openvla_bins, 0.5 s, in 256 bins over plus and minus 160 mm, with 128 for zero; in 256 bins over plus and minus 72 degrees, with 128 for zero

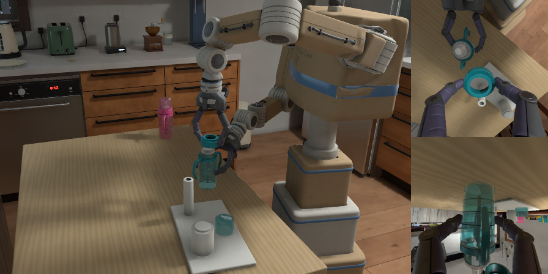R 12 101 1307, -55 69 -46, 78 24 -57, 55, tips 0 -38 146, 0 33 146. L 15 5 1187, 0 92 38, 85 20 -49, 50, tips 0 33 146, 0 -34 146. Base. Camera 659, 1 -92 -38

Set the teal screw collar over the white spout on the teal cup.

128 128 129 128 128 128 82 128 128 128 128 128 128 124 131 183 128 83 109 71 128 128 128 128 128 128 128 128 128
